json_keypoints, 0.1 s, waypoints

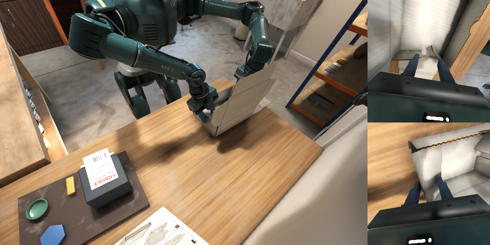R 502 -69 63, 28 26 -93, 5 96 28, 42. L 513 129 76, -7 0 -100, -99 8 7, 47. Base. Camera 763 -486 610, -43 45 -78, 67 74 5
{"right": {"points": [468.8, -100.4, 173.9, 500.3, -99.2, 54.0, 503.7, -39.6, 71.6]}, "left": {"points": [521.5, 128.9, 196.0, 479.5, 131.5, 78.7, 546.3, 126.2, 73.9]}, "base": [0.0, 0.0, 0.000]}

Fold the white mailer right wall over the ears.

{"right": {"points": [458.4, -83.5, 159.5, 504.9, -97.4, 47.1, 508.6, -49.4, 53.2]}, "left": {"points": [520.3, 129.3, 183.2, 479.1, 131.4, 65.7, 545.7, 126.5, 61.3]}}
